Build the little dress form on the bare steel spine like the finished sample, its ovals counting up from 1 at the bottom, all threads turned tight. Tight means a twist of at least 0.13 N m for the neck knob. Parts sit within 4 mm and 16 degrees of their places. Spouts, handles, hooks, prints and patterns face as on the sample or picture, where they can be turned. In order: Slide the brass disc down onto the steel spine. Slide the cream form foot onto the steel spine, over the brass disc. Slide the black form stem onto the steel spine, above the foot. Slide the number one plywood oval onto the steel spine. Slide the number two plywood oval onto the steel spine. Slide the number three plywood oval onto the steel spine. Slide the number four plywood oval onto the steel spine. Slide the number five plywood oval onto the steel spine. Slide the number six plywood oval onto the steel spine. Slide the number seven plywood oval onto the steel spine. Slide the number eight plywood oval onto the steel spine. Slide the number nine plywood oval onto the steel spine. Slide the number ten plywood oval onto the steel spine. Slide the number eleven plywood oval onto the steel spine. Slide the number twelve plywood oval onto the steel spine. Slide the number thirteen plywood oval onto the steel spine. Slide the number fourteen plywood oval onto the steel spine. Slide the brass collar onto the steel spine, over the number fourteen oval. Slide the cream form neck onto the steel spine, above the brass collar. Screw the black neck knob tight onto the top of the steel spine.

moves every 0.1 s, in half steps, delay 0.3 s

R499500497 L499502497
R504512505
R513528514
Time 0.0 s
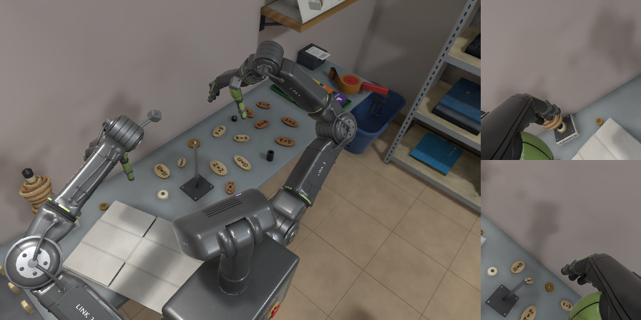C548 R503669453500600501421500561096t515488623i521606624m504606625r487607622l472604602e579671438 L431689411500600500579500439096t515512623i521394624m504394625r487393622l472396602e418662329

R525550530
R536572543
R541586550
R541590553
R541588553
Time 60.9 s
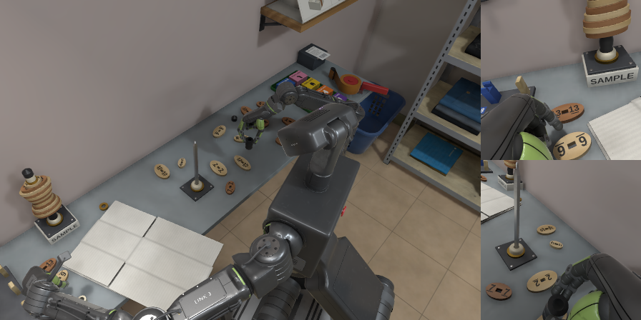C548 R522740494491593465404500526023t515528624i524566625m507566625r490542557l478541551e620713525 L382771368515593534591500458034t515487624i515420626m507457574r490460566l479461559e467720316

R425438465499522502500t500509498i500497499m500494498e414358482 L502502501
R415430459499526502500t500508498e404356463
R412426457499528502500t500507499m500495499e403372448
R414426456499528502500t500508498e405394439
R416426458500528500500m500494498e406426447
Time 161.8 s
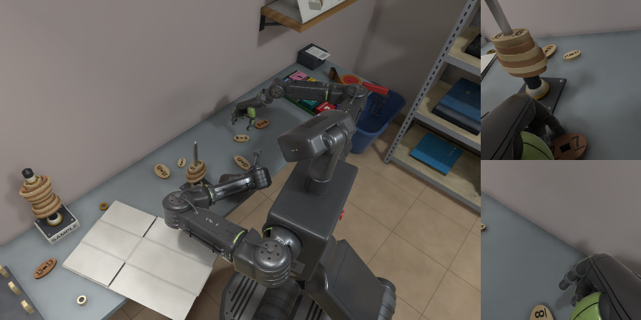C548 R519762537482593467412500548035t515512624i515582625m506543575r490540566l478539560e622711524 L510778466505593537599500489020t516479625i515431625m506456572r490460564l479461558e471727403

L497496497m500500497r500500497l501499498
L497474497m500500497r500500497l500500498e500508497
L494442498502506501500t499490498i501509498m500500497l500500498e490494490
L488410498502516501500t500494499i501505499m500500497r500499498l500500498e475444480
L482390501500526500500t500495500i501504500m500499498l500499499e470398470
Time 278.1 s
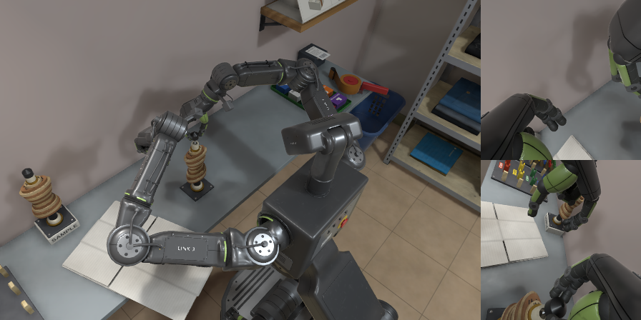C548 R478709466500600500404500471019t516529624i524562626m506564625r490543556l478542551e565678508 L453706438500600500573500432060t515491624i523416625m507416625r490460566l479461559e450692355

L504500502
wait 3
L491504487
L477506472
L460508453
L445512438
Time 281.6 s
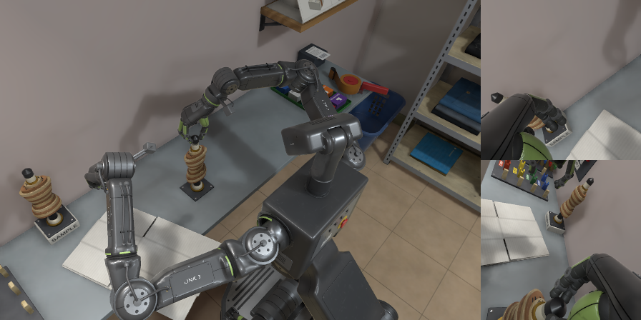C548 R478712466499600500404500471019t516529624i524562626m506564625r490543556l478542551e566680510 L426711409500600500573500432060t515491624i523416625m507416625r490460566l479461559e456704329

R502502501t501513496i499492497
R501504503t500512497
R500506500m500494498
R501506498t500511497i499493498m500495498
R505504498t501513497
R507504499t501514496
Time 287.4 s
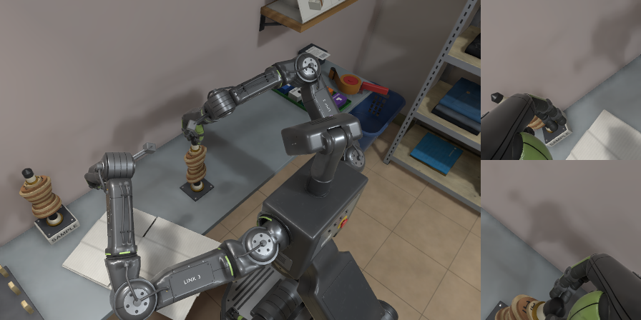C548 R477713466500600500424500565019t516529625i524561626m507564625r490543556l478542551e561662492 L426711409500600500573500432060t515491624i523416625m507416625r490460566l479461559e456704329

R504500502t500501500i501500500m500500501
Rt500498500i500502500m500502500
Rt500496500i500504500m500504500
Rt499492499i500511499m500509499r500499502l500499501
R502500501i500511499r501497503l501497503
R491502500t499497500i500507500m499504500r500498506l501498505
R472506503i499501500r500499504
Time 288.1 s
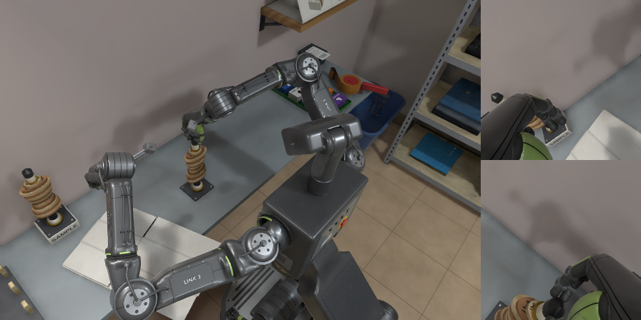C548 R478713466500600500424500565025t516525625i524565626m507567626r490543556l478542551e561662492 L426711409500600500573500432060t515491624i523416625m507416625r490460566l479461559e456704329

R463508510r500500503l500500502
R466506518r500500502l500500502
R478506530t500506499r500500502
R494506539t498508499r500500502
R512504541t495508499r500500502l501500502
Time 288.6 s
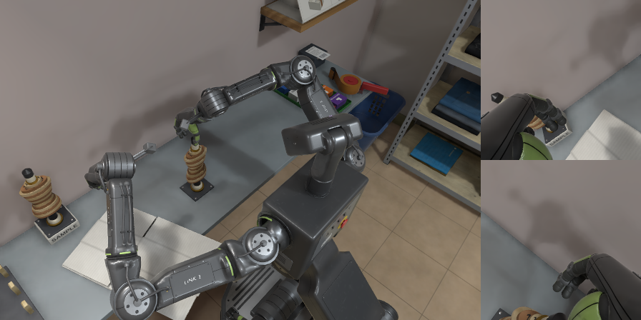C548 R472713467500600500424500565042t516516625i524573625m506572626r490541562l478539556e557664491 L426711408500600500573500432060t515491624i523416625m507416625r490460566l479461559e456704329

R532504532t490504499r500500502e531494523
R541504512t490499500r500500502e532488517
R539502487t493494500l500500501
R524502471t497494501
R506502468t500495501
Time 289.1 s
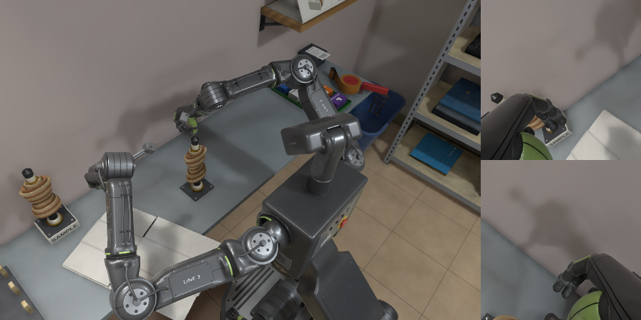C548 R473714474500600500424500565029t515528623i523573625m506572626r490541565l479539559e559665494 L426711409500600499573500432060t515491624i523416625m507416625r490460566l479461559e456703329

R492502470t503495501
R478500477t506497501
R468502492t507500500
R466504511t507504500
R476504529t505508500
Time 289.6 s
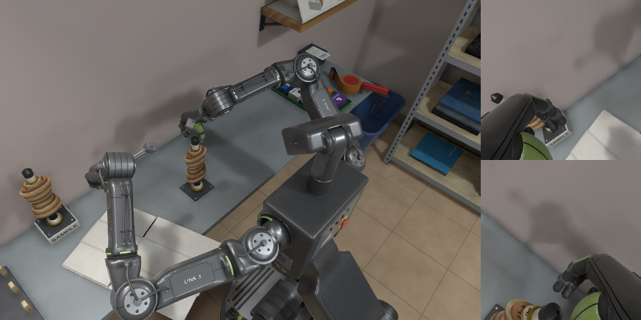C548 R476714468500600501424500565040t508518624i523573625m506572626r490540566l479539559e560663493 L426711409500600500573500432060t515491624i523416625m507416625r490460566l479461559e456703329

R493504541t501510499
R512504541t497510499
R530504531t493506499e530494520
R540504514t490500500
R537502490t491494501
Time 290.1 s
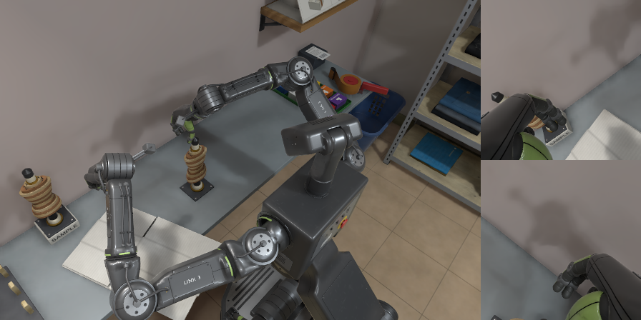C548 R469714471500600500424500565035t525522624i523573625m506572626r490540566l479539559e556666492 L426711408500600500573500432060t515491624i523416625m507416625r490460566l479461559e456703329

R526502472t494490502
R509502465t497490502
R491502467t501490502
R476502476t504494501
R468504492t507498501
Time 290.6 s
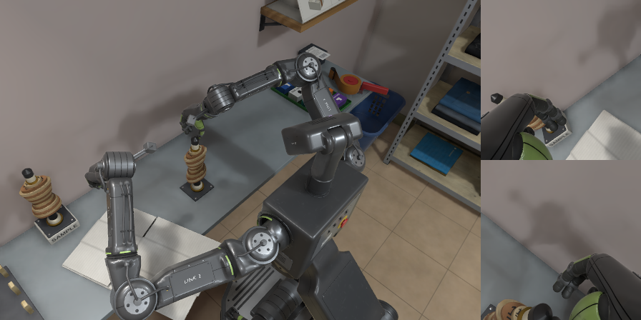C548 R477714471500600501424500565031t510526623i523573625m506572626r490540566l479539559e562664495 L426711409500600499573500432060t515491624i523416625m507416625r490460566l479461559e456704329

R469504510t507503500
R477504527t506506500
R491506540t502509499
R502506538t498511499
R506504527t493509499
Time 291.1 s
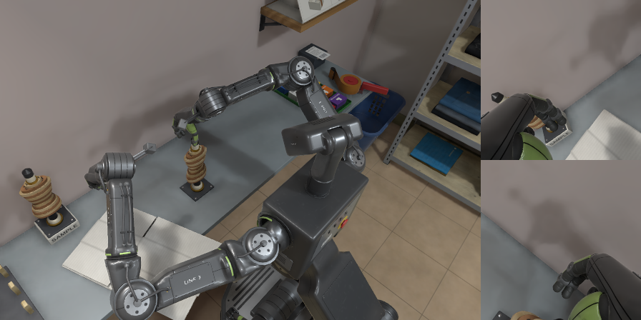C548 R470714467500600500424500565045t517512625i523573625m506572626r490540566l479539559e556665491 L426711408500600500573500432060t515491624i523416625m507416625r490460566l479461559e456704329

Rt489506499
Rt490501500
Rt492498500
Rt494497500
R514502504t497496501e514492504
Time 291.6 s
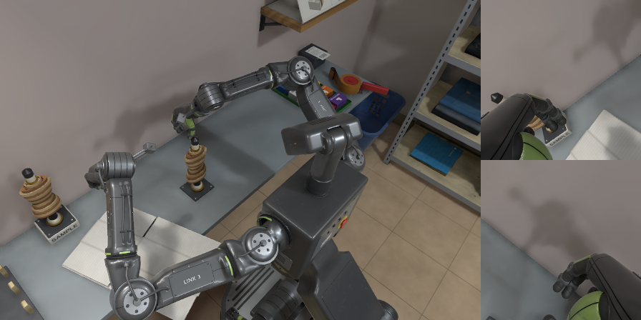C548 R470714473500600500424500565031t518527623i523573625m506572626r490540566l479539559e557666493 L426711409500600499573500432060t515491624i523416625m507416625r490460566l479461559e456704329

R531502509t499495501
R538502499t500493501
R535500485t501492501
R519500473t503495501
R503500469
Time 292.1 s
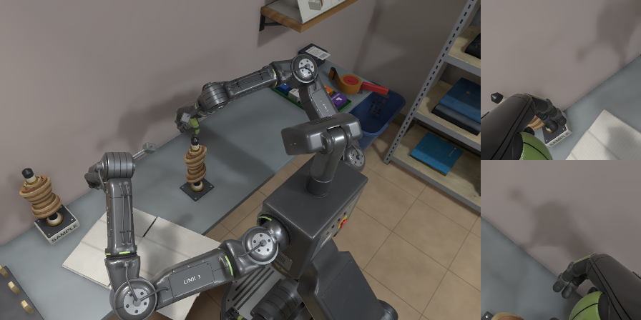C548 R474715474500600500424500565032t511525624i523573625m506572626r490540566l479539559e559665494 L426711409500600500573500432060t515491624i523416625m507416625r490460566l479461559e456704329

R486502472t504499500
R476502480t505501500
R469502495
R468502512t506506500
R478502530t504509499
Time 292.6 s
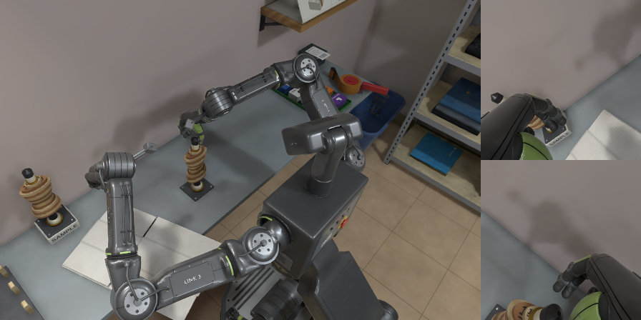C548 R475714467500600501424500565042t511516625i523573625m506572626r490540566l479539559e559664493 L426711409500600500573500432060t515491624i523416625m507416625r490460566l479461559e456704329

R492502542t504514499e508504510
R512502542t500519498
R527500536t495524498
R534502522t493527497
R533502508t487526497
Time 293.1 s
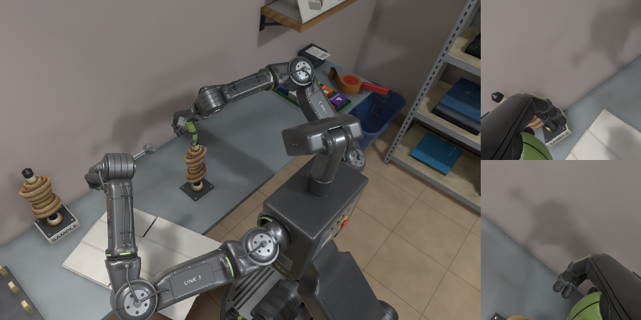C548 R470714470501600500423501564053t525505625i523573625m506572626r490540566l479539559e556666492 L426711408500600500573500432060t515491624i523416625m507416625r490460566l479461559e456704329

R524502495t484523497
R510500487t481518497
R493500486t479513497
R478500490t481509498
R469500506t480507497
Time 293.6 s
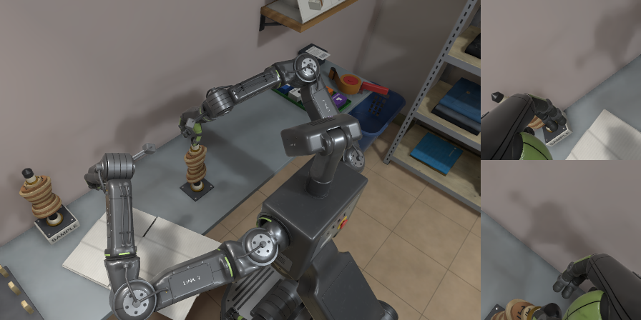C548 R476715468500600500424500565031t532526623i523573625m506572626r490540566l479539559e561664494 L426711408500600500573500432060t515491624i523416625m507416625r490460566l479461559e456704329

R465500524t483507497e484508493
R477500542t487510496
R493500556t490516496
R512502560t491521495
R533504554t487526495
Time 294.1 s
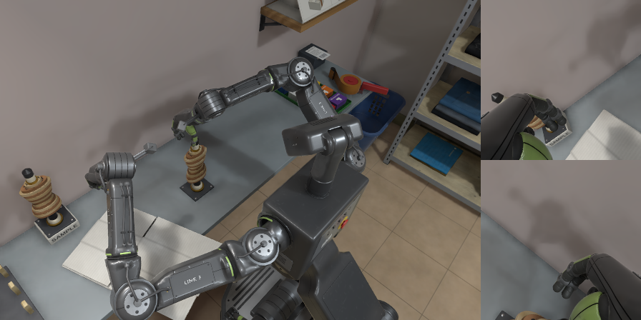C548 R470715466501600500424501564041t512516625i523573625m506572626r490540566l479539559e555665490 L426711408500600500573500432060t515491624i523416625m507416625r490460566l479461559e456704329

R541504536t482529494
R542504519t477528494
R531504505t474524493
R517504497t473517494e502490490
R513502495t472511495
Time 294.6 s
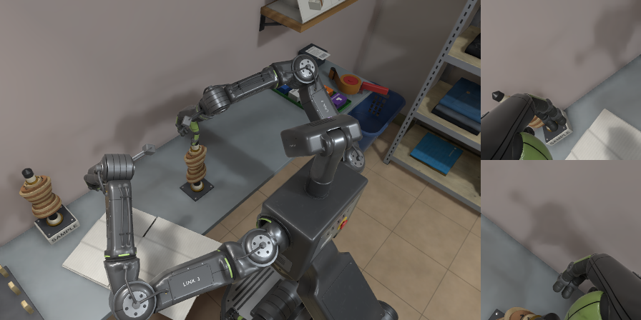C548 R474714469499600499424500565037t530521624i523573625m506572626r490540566l479539559e560665494 L425711408500600500573500432060t515491624i523416625m507416625r490460566l479461559e456704329

R519500502t475509496i500498500m500497500
R520498509t487499502i500488500m500489500
R515498515t493492503i500491501m500492500
Rt503504499i500499499m500498498r500500499l500500499
Rt506518493i499496497m500497496r500500497l500500498
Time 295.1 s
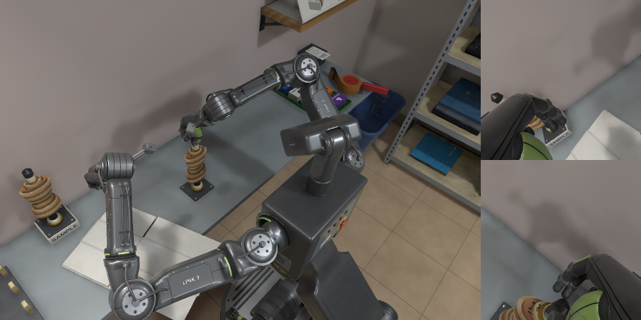C548 R477715464500600500424500565021t518535622i523571625m506571626r490540566l479539559e560663492 L426711409500600500573500432060t515491624i523416625m507416625r490460566l479461559e456704329

Rt505530487i498492495m500491494l501500497
Rt505528488m500491496r500500497
Rt505527489i498488497m500490497r500500497l501501497
hold
Rr500500497l500500498
